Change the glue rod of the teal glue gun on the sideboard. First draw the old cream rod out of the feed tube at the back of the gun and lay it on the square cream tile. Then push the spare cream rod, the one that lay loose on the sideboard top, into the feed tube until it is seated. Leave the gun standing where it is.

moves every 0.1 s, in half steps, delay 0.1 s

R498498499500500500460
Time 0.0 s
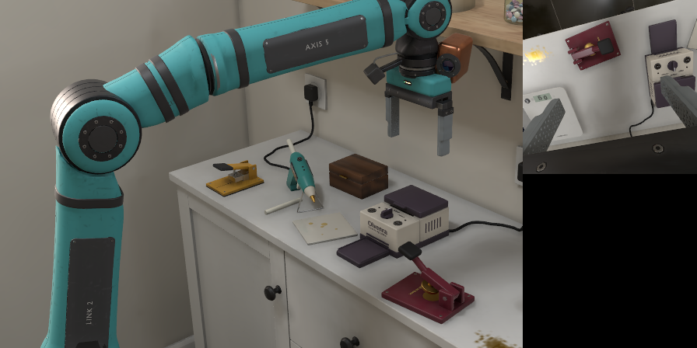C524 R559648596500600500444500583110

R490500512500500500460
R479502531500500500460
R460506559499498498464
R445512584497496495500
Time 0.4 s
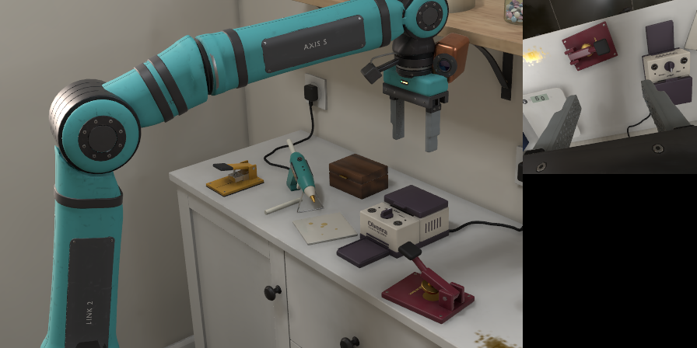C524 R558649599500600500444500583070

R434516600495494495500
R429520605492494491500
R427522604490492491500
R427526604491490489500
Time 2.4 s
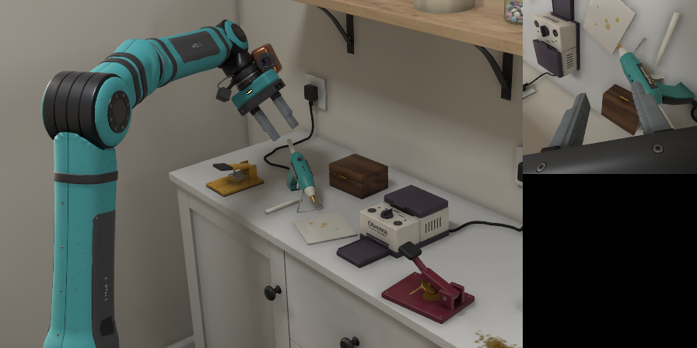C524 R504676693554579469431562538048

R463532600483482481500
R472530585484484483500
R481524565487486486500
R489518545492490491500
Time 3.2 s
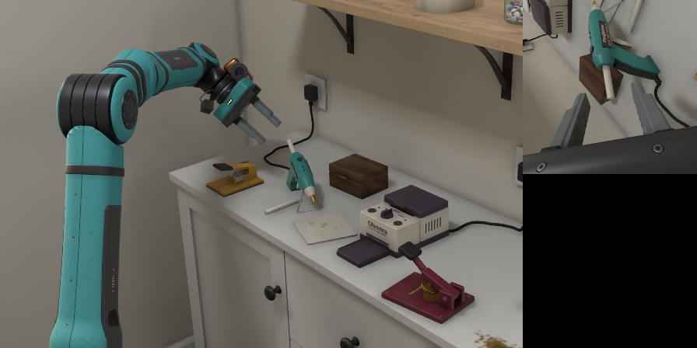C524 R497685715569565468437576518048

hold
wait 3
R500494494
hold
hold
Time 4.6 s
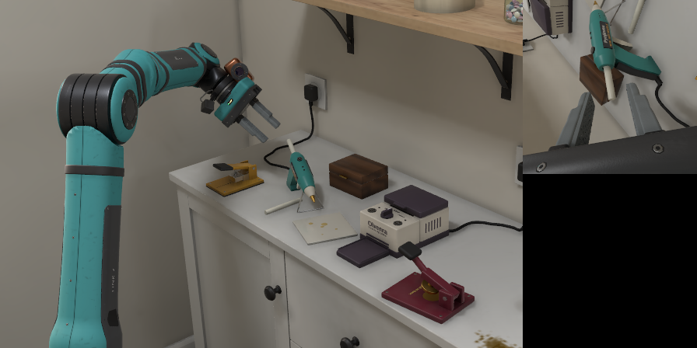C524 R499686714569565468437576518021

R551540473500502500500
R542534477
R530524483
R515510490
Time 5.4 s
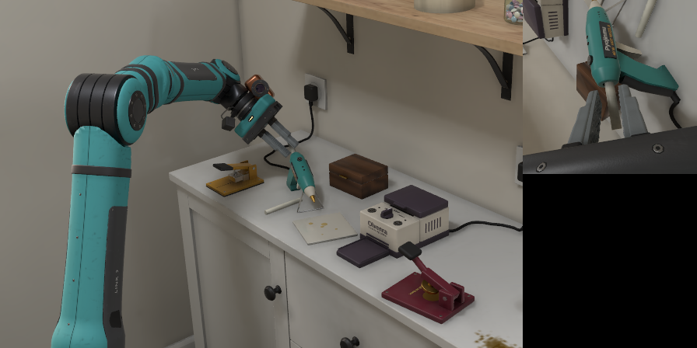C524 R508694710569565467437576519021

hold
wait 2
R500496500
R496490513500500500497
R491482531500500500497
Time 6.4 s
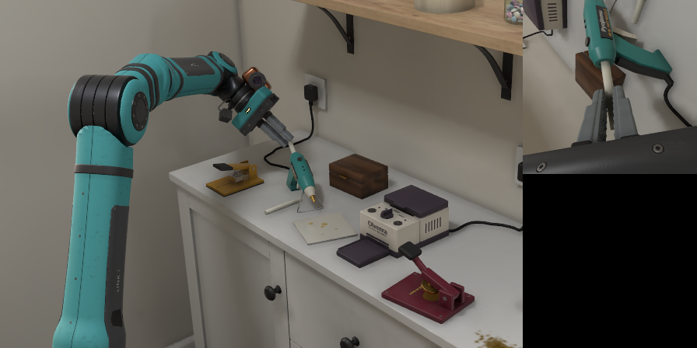C524 R506690718568565467437576519009

R493470525493492502497
R501466502486482506497
R510462472474470511500
R518464445465458515500
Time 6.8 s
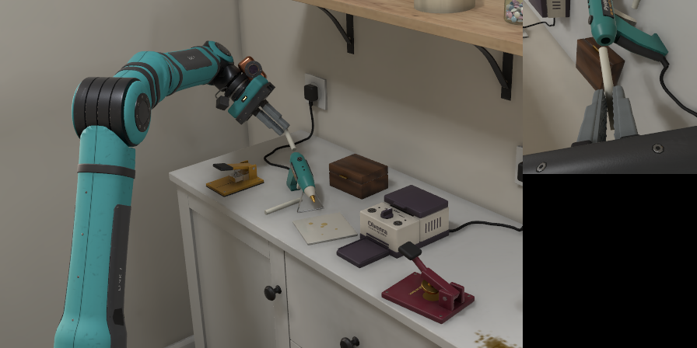C524 R505686723569565468436575513009

R521472425460452518500
R522480415457450519500
R524490409457450519500
R523498403455450520500
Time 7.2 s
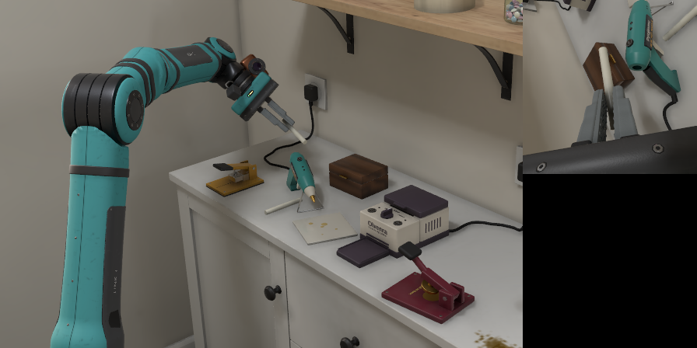C524 R509681710571565472430566472009

R523506398457450521500
R522512394457450521500
R520520391457450519500
R519528389455450518500
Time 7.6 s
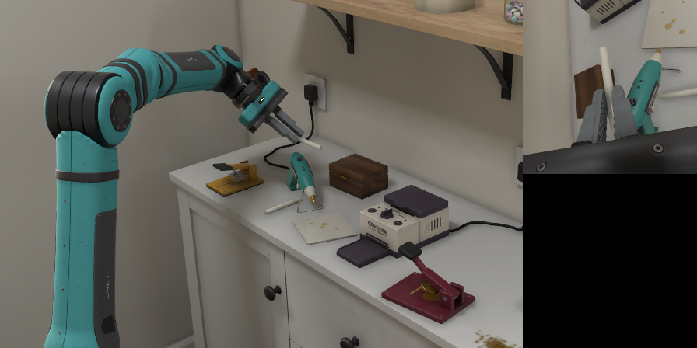C524 R513683692571566477437545436009

R518540387455452518500
R517550388457454519500
R517558397462458516500
R514562408468464516500
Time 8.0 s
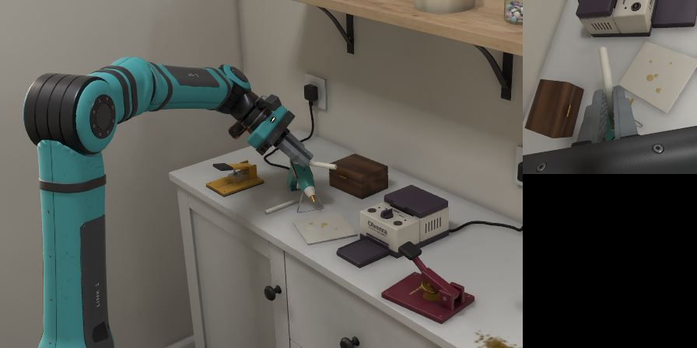C524 R517690673570568480457518411009

R510564430476472512500
R507562448483482508497
R502552470490490506497
R501540482495496503497
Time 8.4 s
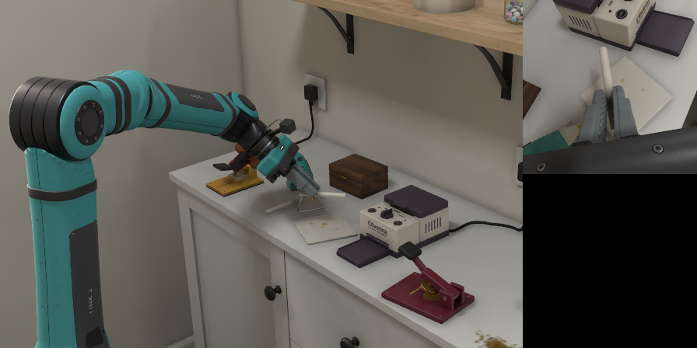C524 R518702661569570481472502404009

R500520492499498502497
R499508496500500500497
R499498498500500500497
R498498499
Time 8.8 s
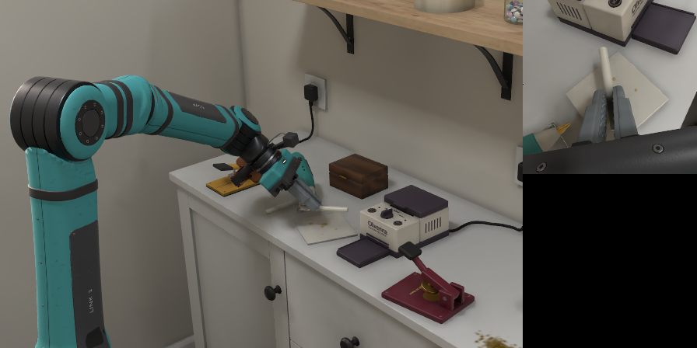C524 R519706659568570481473500404009

hold
R501498498500500500497
R501496498500500500497
R499496498500500500497
R499496498500500500497
R499498498500500500497
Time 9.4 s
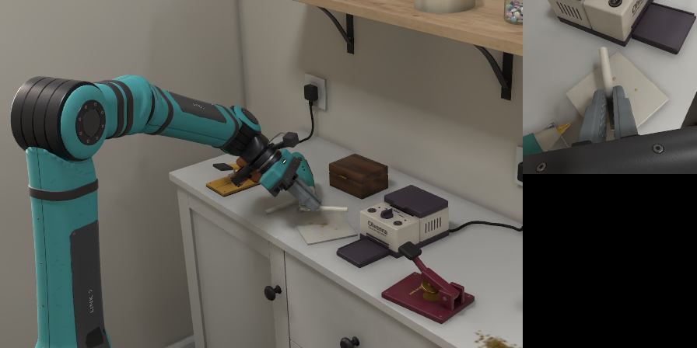C524 R518706660568570481473500404009

R501498498500500500497
R501498498500500500497
R499498498502500501497
R499506498502500501497
R499522498500500500497
R499536498500498500497
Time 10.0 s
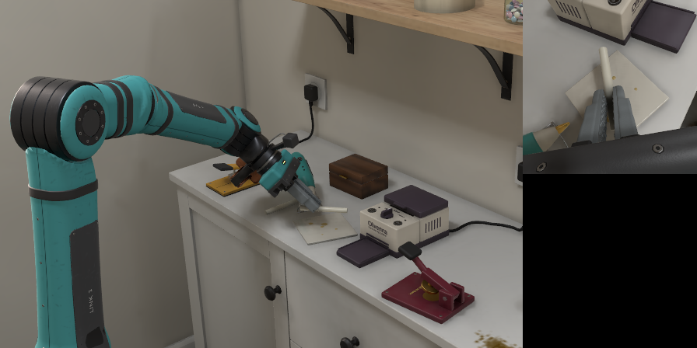C524 R518707660568571481473500404009

R498542499500498500497
R499534498502498501497
R499526498
R499514498
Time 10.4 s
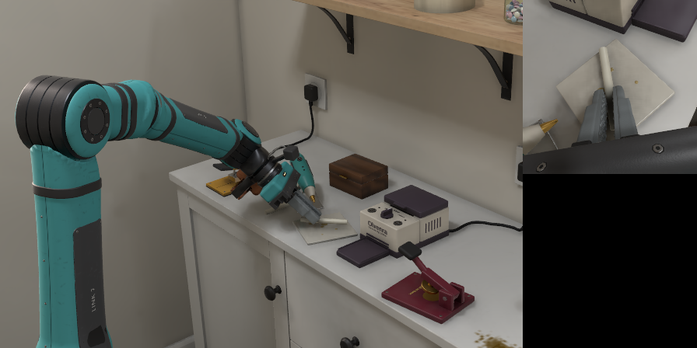C524 R518714660568571482474500404009

R499506498
R499500498500500500513
hold
hold
hold
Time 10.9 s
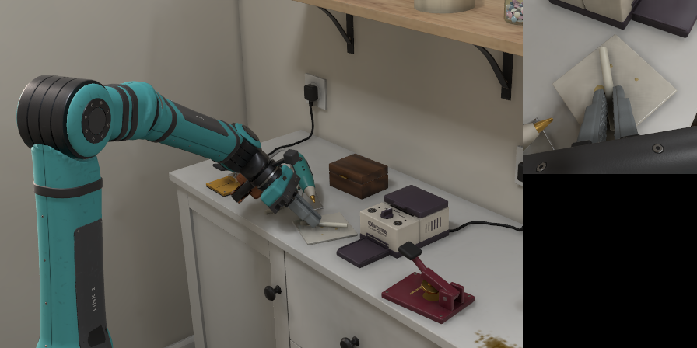C524 R518716660568571482474500403009

hold
hold
hold
hold
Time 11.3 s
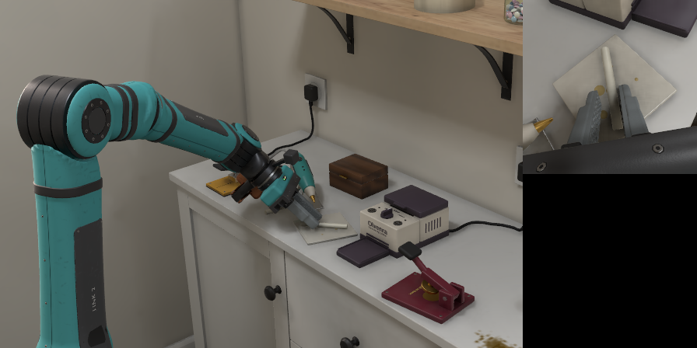C524 R518716660568571482474500403022

R496478499500500500510
R491458502500498500500
R480444511500486500500
R471446521500472500500
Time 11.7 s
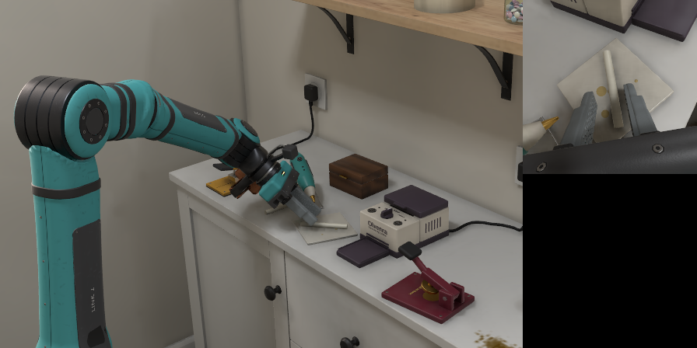C524 R517712660568571482475500403032

R465458529500460500500
R462468533500456500500
R461476535500454500500
R461480535500454500500
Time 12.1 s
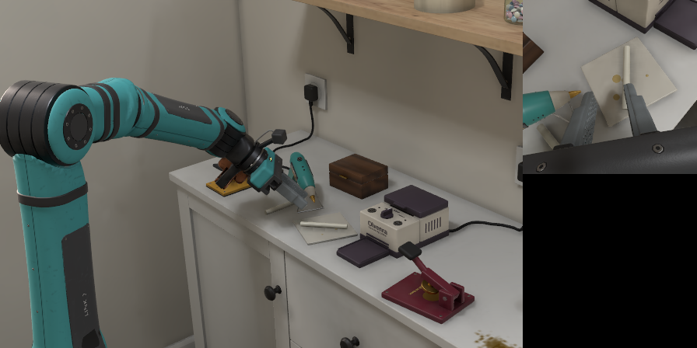C524 R511705666571571498498500400032

R459484534502452501500
R459486534502452501500
R457488536502452501500
R456492537500454500500
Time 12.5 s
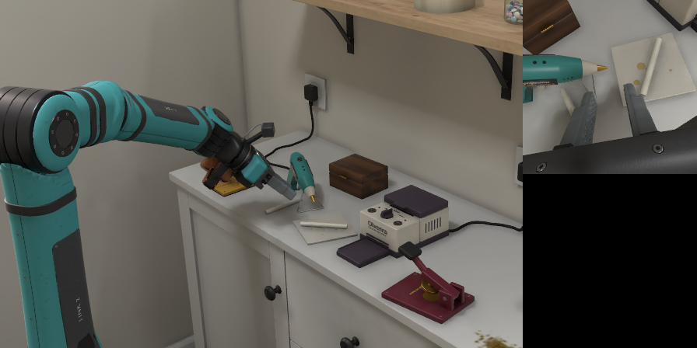C524 R503702673568571521530500405032

R455496541500456500500
R456500544500458500500
R464506538502468501500
R475510528502480501500
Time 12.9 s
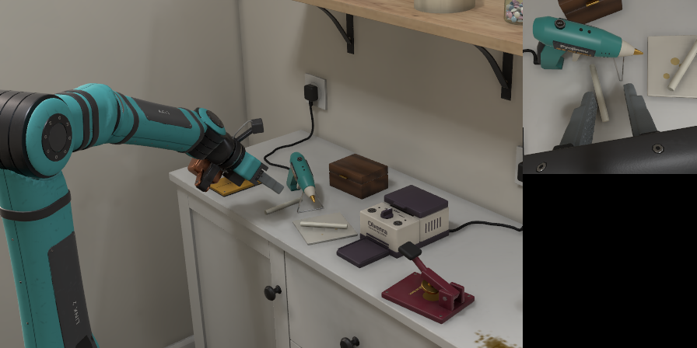C524 R496702681560571537553499415032

R485508517
hold
hold
hold
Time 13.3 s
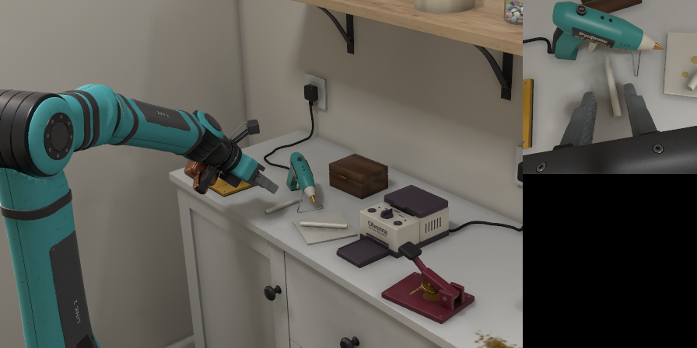C524 R494704683559571539556500417032

R507518504500500500489
R516540509500498500500
R521558512
R520558510
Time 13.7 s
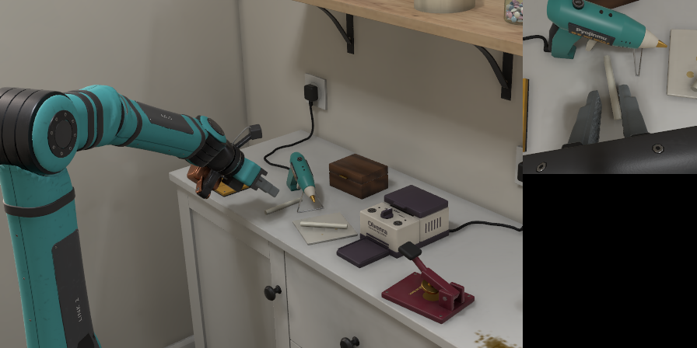C524 R496708684558571540556500417021

R512548508
R507536504
R502518501
hold
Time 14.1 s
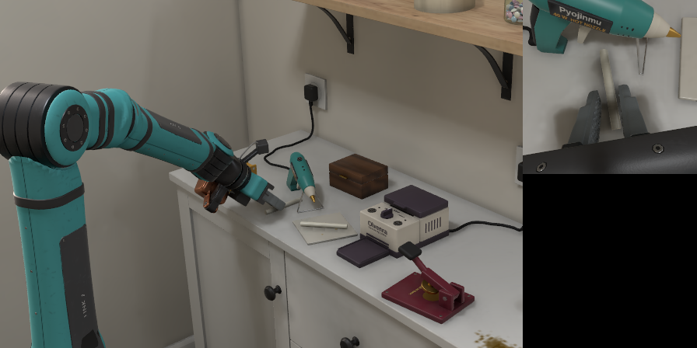C524 R498717686558571540556500417021

hold
hold
R501498498500500500479
hold
hold
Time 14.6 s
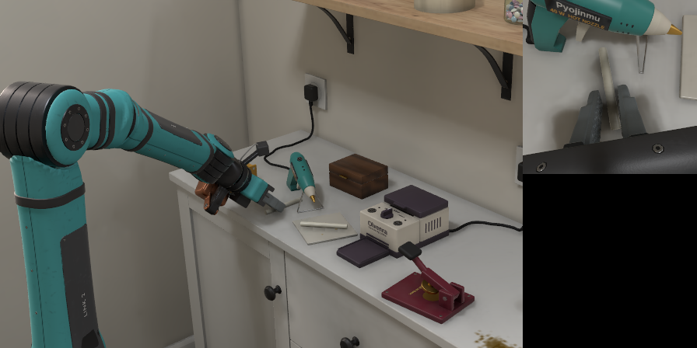C524 R498717686558571540556500417010

hold
R491492493
R479480486502502501500
R464460481508512500500
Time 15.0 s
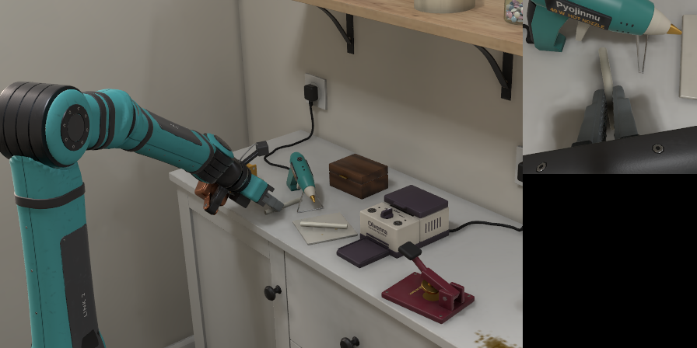C524 R497716685558571540556500417009

R451444484516524501500
R450434494525536501500
R458436509531548500500
R474440520535554500500
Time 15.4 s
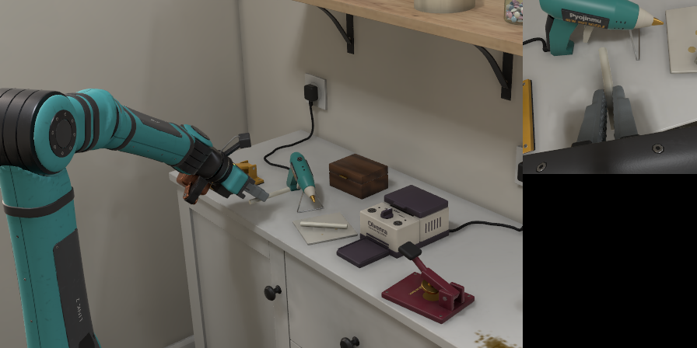C524 R489708684564567537543509410009

R484446529537558500500
R493450533537558500500
R500456535537558500500
R506460537538558498500
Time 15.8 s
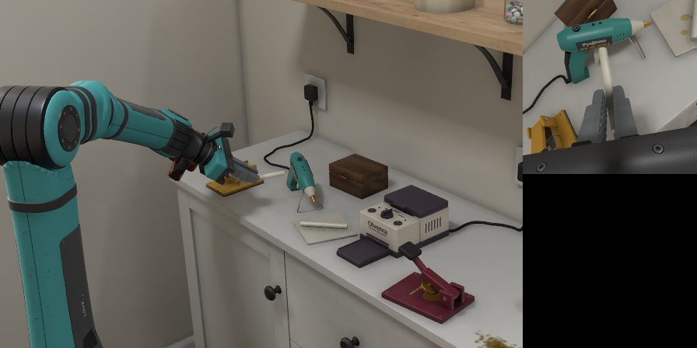C524 R487698690576560525505533406009

R510462538538558498500
R512462539538558498500
R515464542539558501500
R517466542539558501500
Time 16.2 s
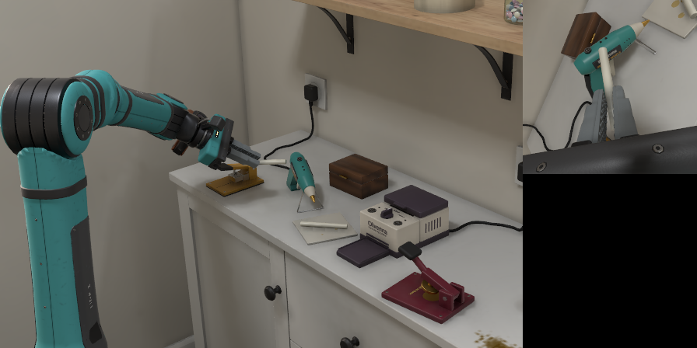C524 R489692696582556512477551417009

R521468541537558500500
R523472542537558500500
R525472543538558498500
R527474545538558498500
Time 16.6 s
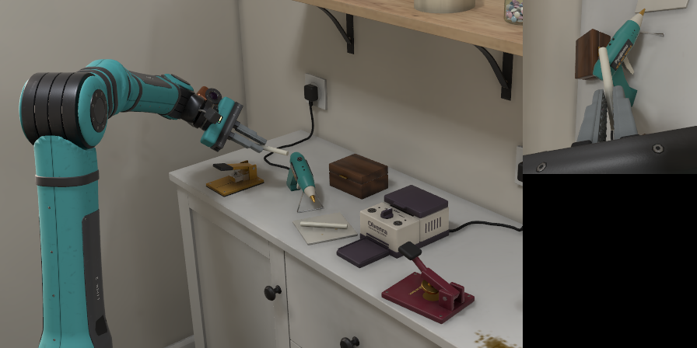C524 R493687705583556493449569449009

R527476545537558500500
R531478546537558500500
R532480547537558500500
R533484545534554499500
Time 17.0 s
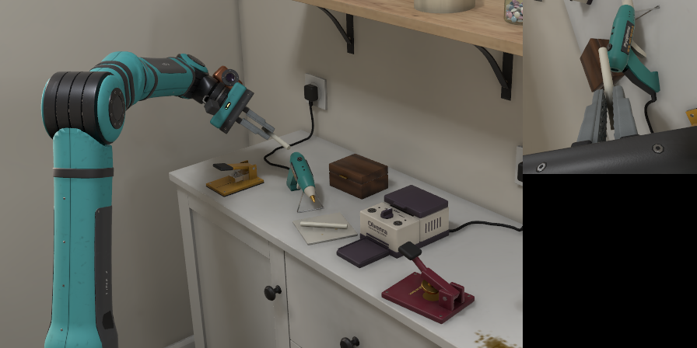C524 R498683714577560477437576487009

R532490540529548500500
R527496530523538500500
R521502521517526499500
R514504510511516499500
